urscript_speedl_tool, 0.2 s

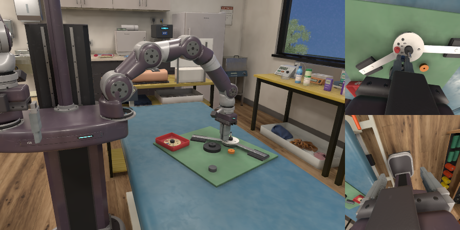R -367 242 516, 0 100 0, -95 0 -30, 94. L 247 469 1046, 1 100 0, 52 -1 -86, 10. Base. Camera 518, 0 33 94, 100 -1 0

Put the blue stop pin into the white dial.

speedl(in_tool([0.000, 0.000, 0.000, 0.00, 0.00, 0.00]), a=5) # right
rq_move(0) # right
speedl(in_tool([0.000, 0.000, 0.006, 0.00, 0.00, 0.00]), a=5) # left
rq_move(234) # left
set_base([0.000, 0.000, 0.00])
